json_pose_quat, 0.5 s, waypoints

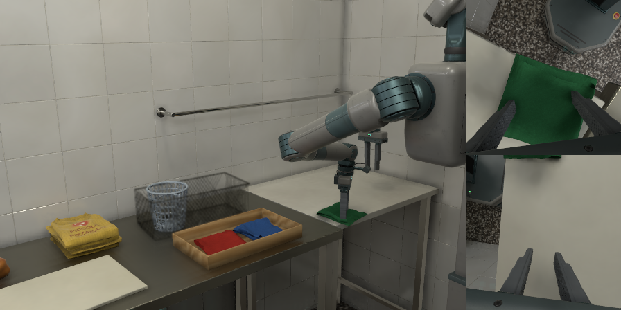R 629 -330 143, -4 0 -100, 100 7 -4, 40. L 517 -42 15, 0 1 -100, -64 77 0, 105. Base. Camera -767 1295 710, 83 -51 -24, -53 -85 -2
{"right": {"position": [0.629, -0.330, 0.143], "rotation": [0.013, -0.683, -0.730, 0.013], "gripper": 0.040}, "left": {"position": [0.517, -0.042, 0.015], "rotation": [0.002, -0.342, 0.940, 0.002], "gripper": 0.105}, "base": [0.000, 0.000, 0.000]}

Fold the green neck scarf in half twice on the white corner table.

{"right": {"rotation": [0.013, -0.683, -0.730, 0.014]}, "left": {"position": [0.505, -0.048, 0.015], "rotation": [0.002, -0.249, 0.968, 0.003]}}
